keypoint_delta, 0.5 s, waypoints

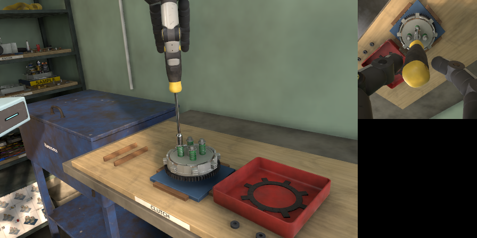R -16 63 590, 0 100 -1, -2 1 100, 40, tips 0 -33 176, 30 125 157, 0 31 178, -30 123 159. Camera 371, -2 32 95, 100 7 0

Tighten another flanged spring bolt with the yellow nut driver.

R499500499544500528459499476t500503500i500498501m500498500r500503498
